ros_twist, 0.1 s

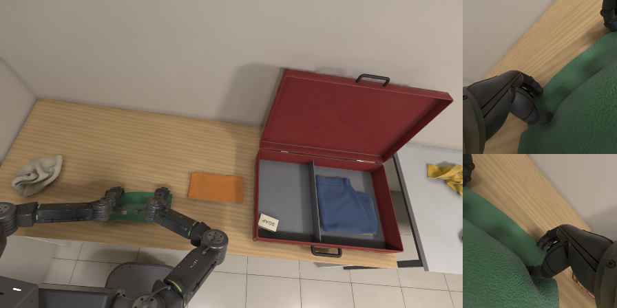R 491 -102 795, 0 0 -100, 100 5 0, 43, tips 12 12 104, 17 68 105, 3 68 105, -10 68 102, -23 70 92. L 473 80 796, 0 0 -100, -99 -11 0, 43, tips 12 -12 104, 18 -68 105, 4 -67 105, -11 -68 103, -23 -69 92. Base. Camera 180 -328 1965, 45 -7 -89, 7 -99 12

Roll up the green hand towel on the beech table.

right_twist: {linear: {x: 0.000, y: 0.000, z: 0.000}, angular: {x: 0.00, y: 0.00, z: 0.00}}
right_gripper: {position: 0.045}
right_thumb: {thumb_x: 0.000, thumb_y: 0.000, thumb_z: 0.000}
right_index: {index_x: 0.000, index_y: 0.000, index_z: 0.000}
right_middle: {middle_x: 0.000, middle_y: 0.000, middle_z: 0.000}
right_ring: {ring_x: 0.000, ring_y: 0.000, ring_z: 0.000}
right_little: {little_x: 0.000, little_y: 0.000, little_z: 0.000}
left_twist: {linear: {x: 0.000, y: 0.000, z: 0.000}, angular: {x: 0.00, y: 0.00, z: 0.00}}
left_gripper: {position: 0.045}
left_thumb: {thumb_x: 0.000, thumb_y: 0.000, thumb_z: 0.000}
left_index: {index_x: 0.000, index_y: 0.000, index_z: 0.000}
left_middle: {middle_x: 0.000, middle_y: 0.000, middle_z: 0.000}
left_ring: {ring_x: 0.000, ring_y: 0.000, ring_z: 0.000}
left_little: {little_x: 0.000, little_y: 0.000, little_z: 0.000}
cmd_vel: {linear: {x: 0.000, y: 0.000}, angular: {z: 0.00}}
